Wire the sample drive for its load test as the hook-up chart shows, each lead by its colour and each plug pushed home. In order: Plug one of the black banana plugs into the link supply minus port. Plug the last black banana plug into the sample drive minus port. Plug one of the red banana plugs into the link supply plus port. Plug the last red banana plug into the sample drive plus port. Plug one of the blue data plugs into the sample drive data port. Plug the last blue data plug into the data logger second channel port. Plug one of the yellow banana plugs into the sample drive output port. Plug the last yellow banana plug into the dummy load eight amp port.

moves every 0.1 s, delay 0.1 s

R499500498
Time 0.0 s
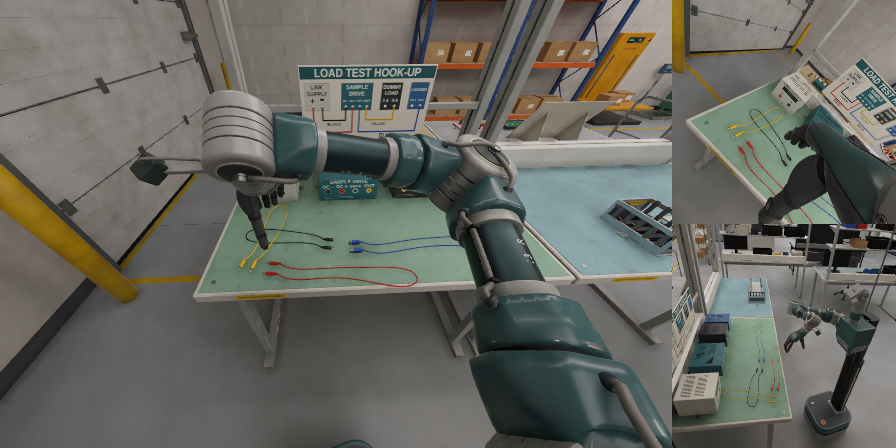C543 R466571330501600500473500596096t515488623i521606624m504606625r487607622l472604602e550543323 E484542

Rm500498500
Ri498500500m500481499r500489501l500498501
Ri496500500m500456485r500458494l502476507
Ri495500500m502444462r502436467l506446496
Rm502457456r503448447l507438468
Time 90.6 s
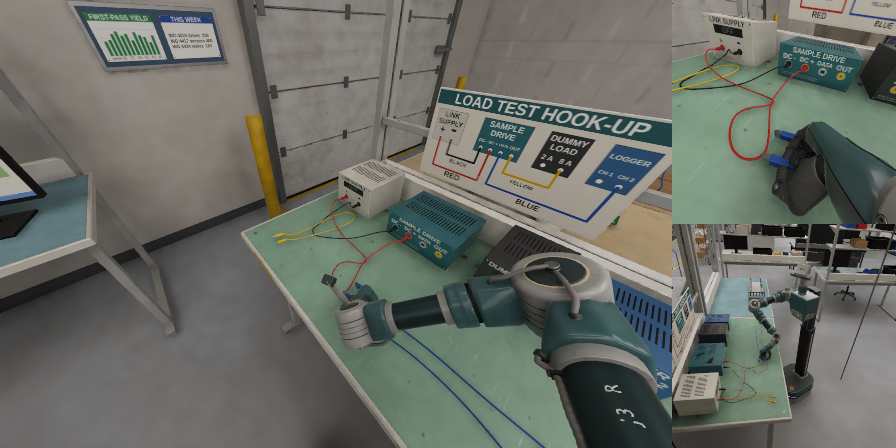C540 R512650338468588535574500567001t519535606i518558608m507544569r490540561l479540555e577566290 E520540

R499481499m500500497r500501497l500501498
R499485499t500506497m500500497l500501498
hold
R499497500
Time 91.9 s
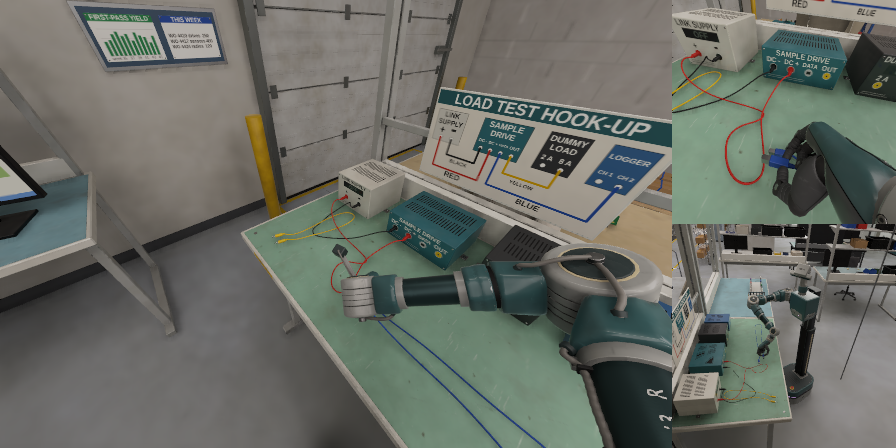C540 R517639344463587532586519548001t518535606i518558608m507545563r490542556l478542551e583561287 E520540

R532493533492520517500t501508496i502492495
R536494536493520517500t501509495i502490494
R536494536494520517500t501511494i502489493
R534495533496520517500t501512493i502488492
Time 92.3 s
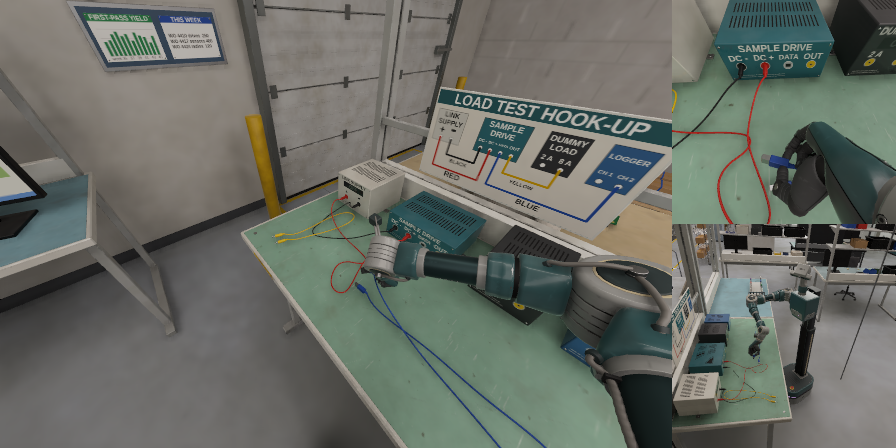C540 R531636358452580535588544519001t518535606i518558608m507545563r490543556l478542551e589563283 E520540

R531496529497520517500t501514492i503486491
R527497524498520518500t501515492
R523499519500520518500t501516492i503484491
R520499514501521518500
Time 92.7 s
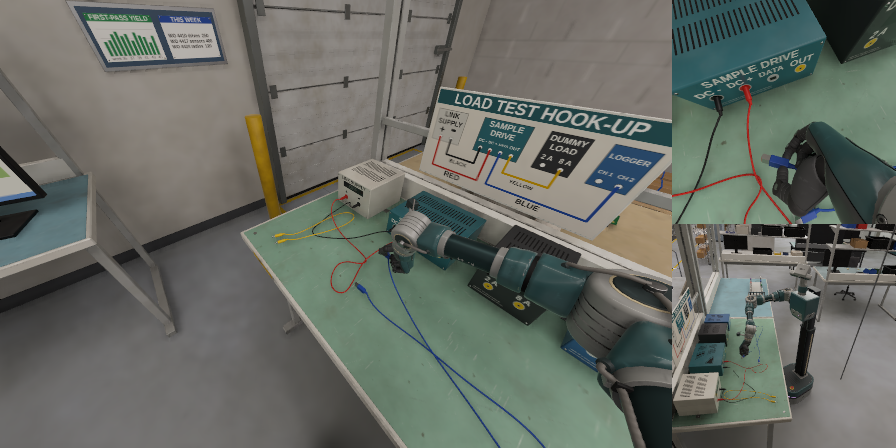C540 R542635368446571545578562496001t518535606i519558608m507545563r490543556l478542551e591566281 E520540

R515500509502521518500
R512501505503521518500t501514492i502486491
R508503499505520517500t501512493i502488492r500501499e513511486
R506504495506520517500t501507496i501492495m500501499
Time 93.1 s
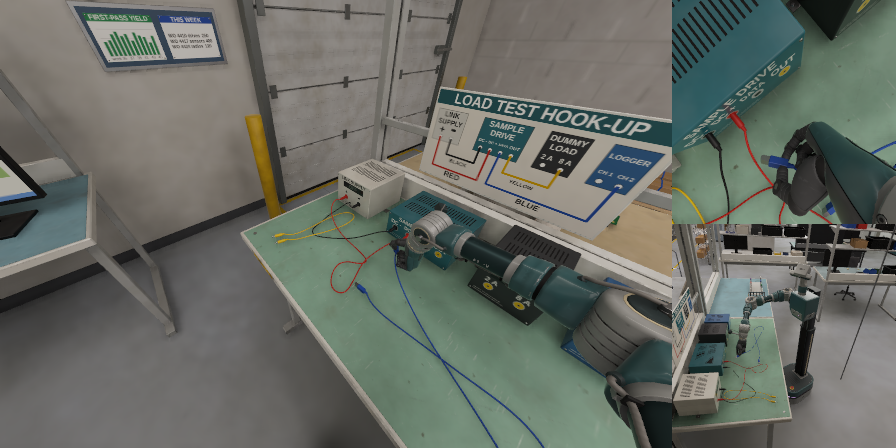C540 R549635374445555563556580478001t518535607i519558609m507545563r490543556l478542551e594571277 E520540

R503505492507520517500t500508496
R502506491508520517500
R504507493509520516500
R508507497510521515500
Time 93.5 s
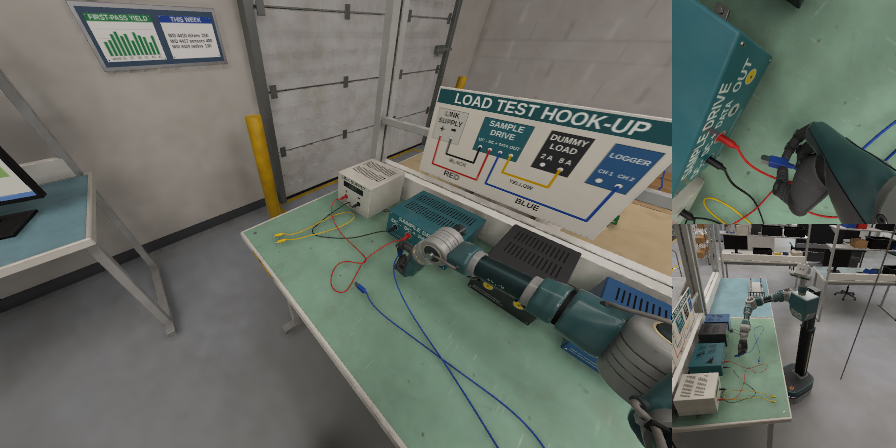C540 R552636372457534584524594475002t518535606i519558608m507546562r490543556l478542550e601578267 E520540

R513508503511521515500
R516508509511519513500t501509496i501491495
R520507514508513508500
R521505517t501508496
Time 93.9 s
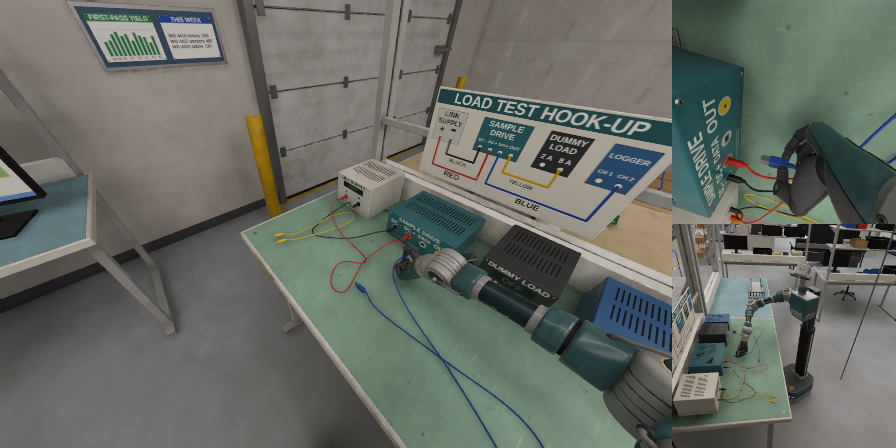C540 R557638374475516596502599484002t518535606i519558608m507546562r490543555l478542550e602586263 E520540

R517502514
R511500509500500500500
R504499504
hold
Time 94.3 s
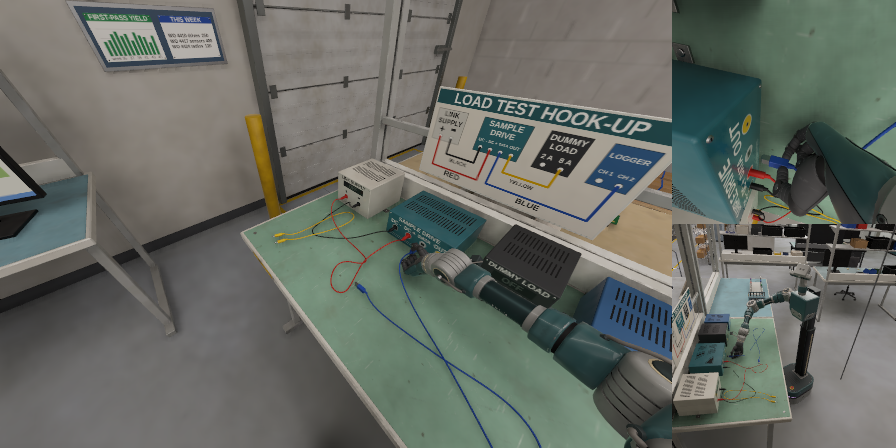C540 R565640379480512597498599487002t518535606i519558608m507546562r490543555l478542550e601587263 E520540

hold
hold
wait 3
R502499500499500501500
R505499501499501502500
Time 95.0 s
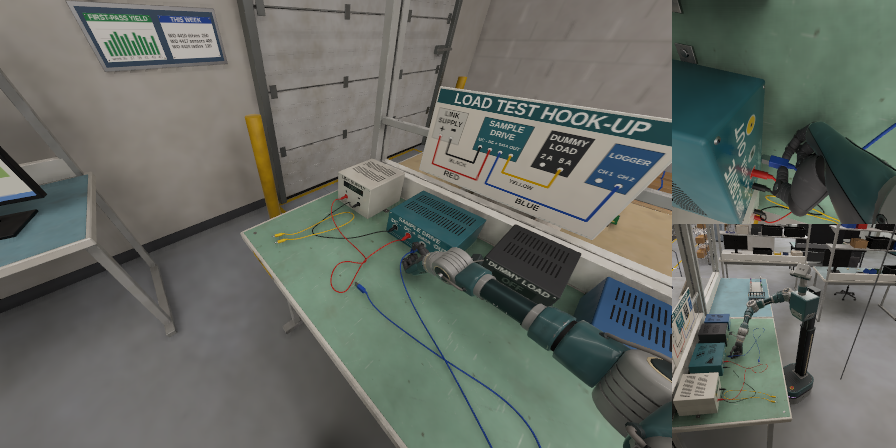C540 R565639380480512597498599487002t518535606i519558608m507546562r490543555l478542550e601587264 E520540

R506499502499501502500
R504500503499501501500e499495504
R502499503
R502499502
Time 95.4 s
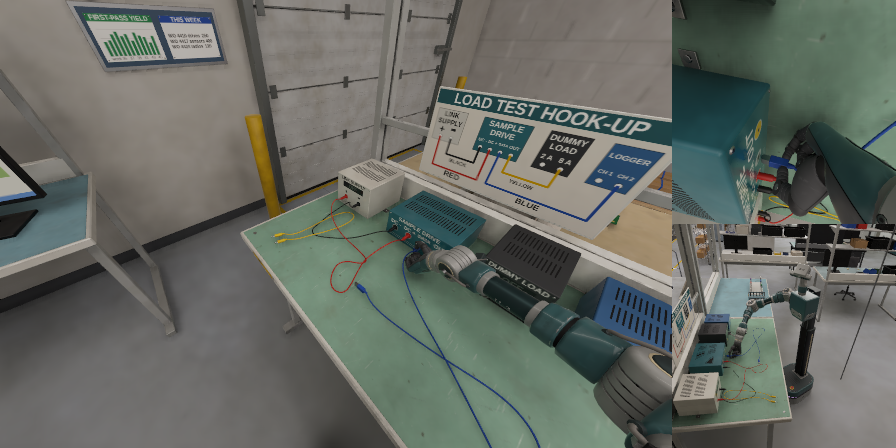C540 R568639382480514597496599485002t518535606i519558608m507546562r490543555l478542550e601585265 E520540

R502499502
R502499502
R501499502
R502499501
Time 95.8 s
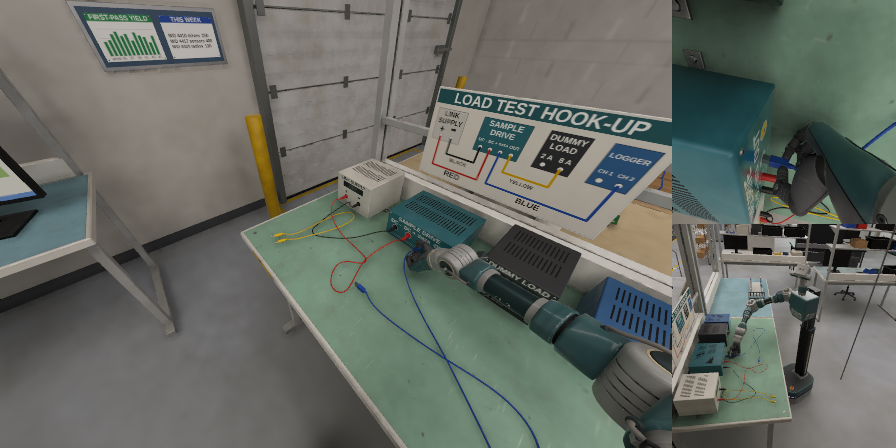C540 R569639382480514597496599485002t518535606i518558608m507546562r490543555l478542550e600584265 E520540

R502499501
Rt501510495i502490494
Rt501511494i502489493
Rt501513493i502487492
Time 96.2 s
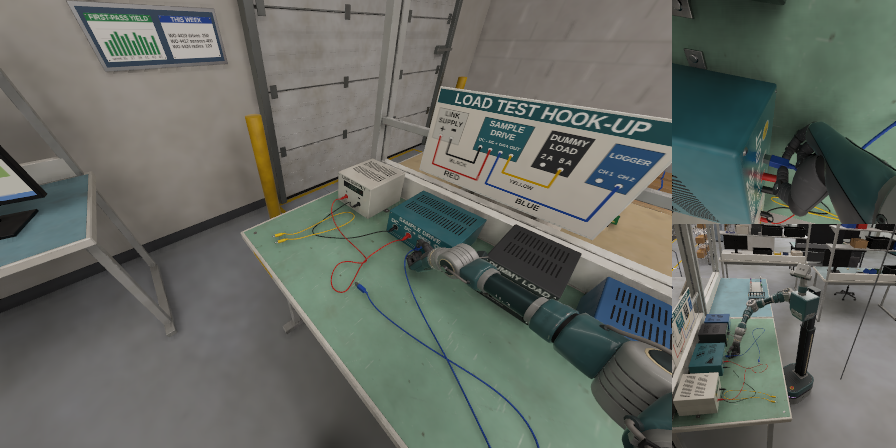C540 R569639383480514597496599485002t518535606i518558608m507546562r490543555l478542550e601584266 E520540

Rt502515492i503486491
Rt502516491i502484490
Rt502516491
Ri501483489
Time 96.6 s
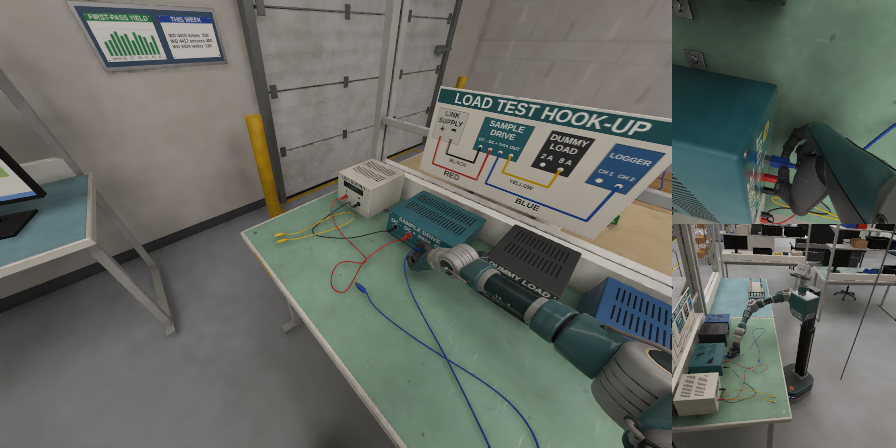C540 R570640383480514597495599485001t516536606i520558609m507546562r490543555l478542550e600584266 E520540

hold
hold
hold
hold
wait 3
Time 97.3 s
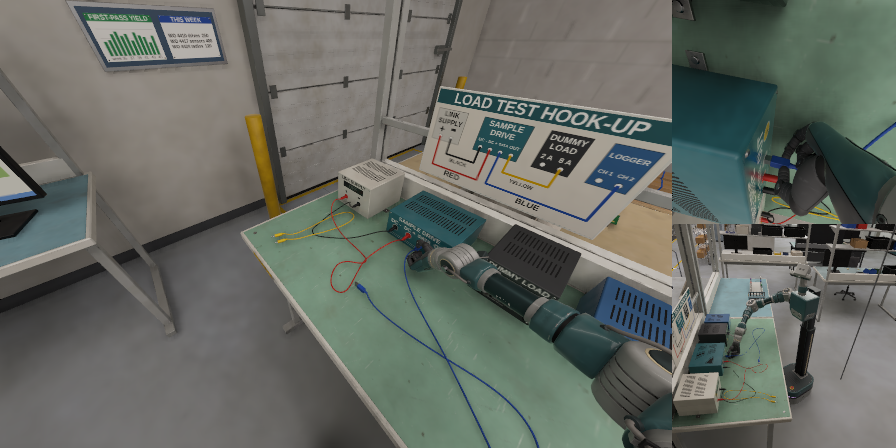C540 R570639383481514597496599485000t516536606i519557609m507546562r490543555l478542550e600584266 E520540

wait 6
R501499501500503500500
R503499502500506500500t504519489i504481487
R506499503500506500500t504520488i504480486
R508498504500504500500
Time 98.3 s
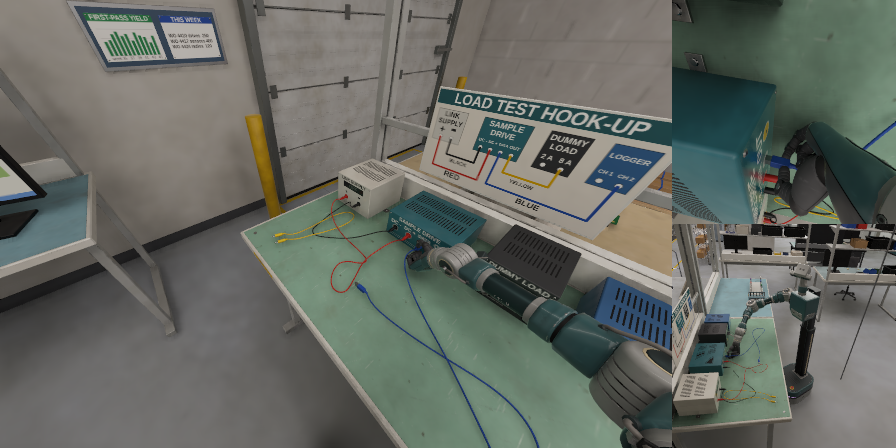C540 R570639383484514598495599485000t516536606i519557608m507546562r490543555l478542550e600585266 E520540

R508498504
R510498505
R511497506
R512497507
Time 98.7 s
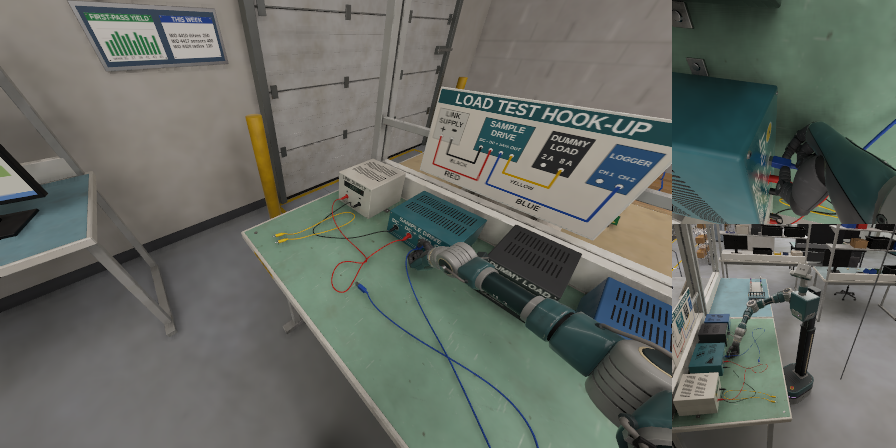C540 R572639385487514598494599485000t515537605i518558609m507546562r490543555l478542550e600585267 E520540

hold
R508497505
hold
hold
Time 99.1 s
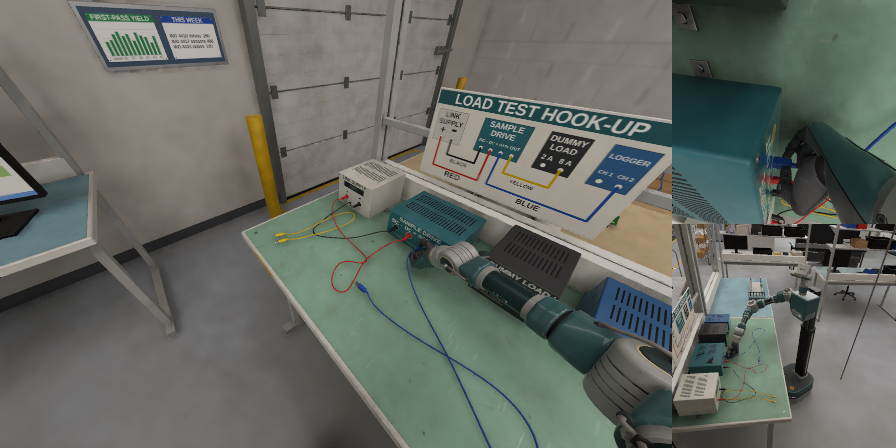C540 R574640386487514598494599485000t514537605i518558609m507546562r490543555l478542550e600585268 E520540

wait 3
R505497503
R503498501
R500498500
R498499498
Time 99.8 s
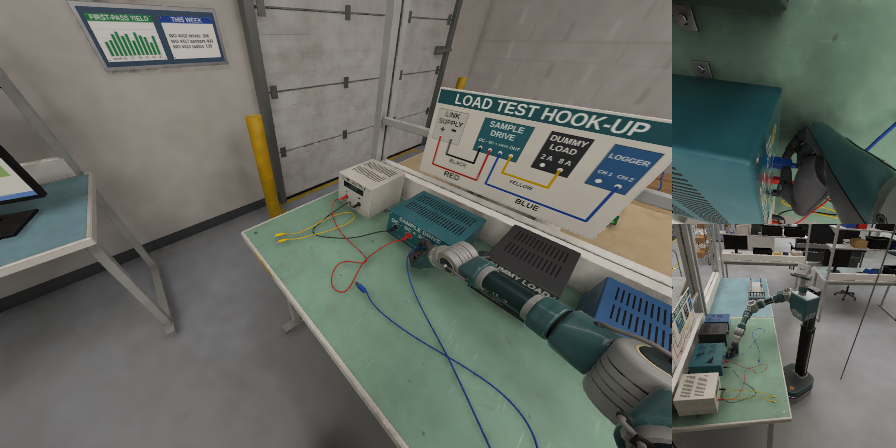C540 R573640385487514598494599485000t513537605i518558609m507546562r490543555l478542550e600585267 E520540

R497499497
R496499497
hold
Rt505516491i504482488
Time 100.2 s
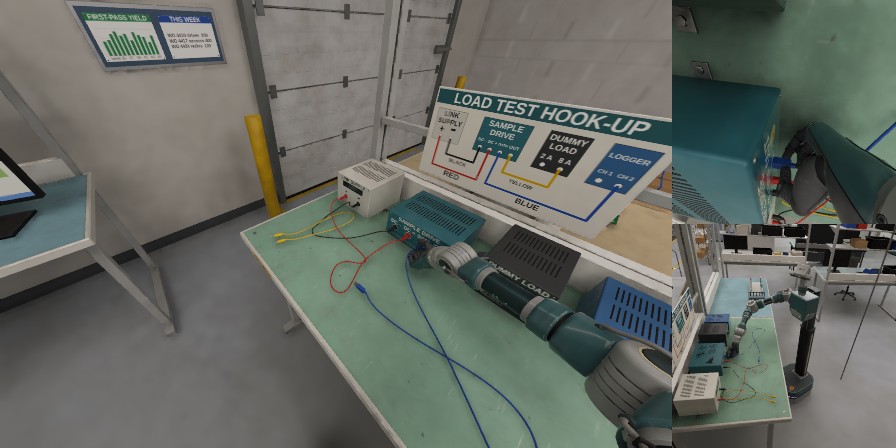C540 R572639384488514598494599486000t514537606i518558609m507546562r490543555l478542550e599585266 E520540

Rt505512494i503485491
Rt505514492i504484489
Rt505515491i504483488
R497499498t504511494i503488492m500499503r500499502l500499501
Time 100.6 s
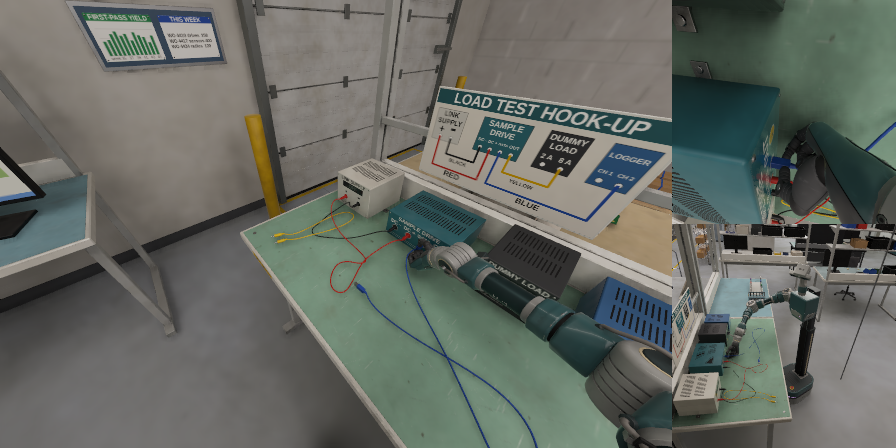C540 R572639384488514598494599486001t515536606i518558609m507546562r490543555l478542550e599585266 E520540

R498499497t503503498i501496496m500499506r500497506l501499503
Rt502497500i499503498m500498509r500497509l501498507
R500499497t501496501i498504499m499500506r500499505
R500499495t501495501i499504499m499500506r500500502
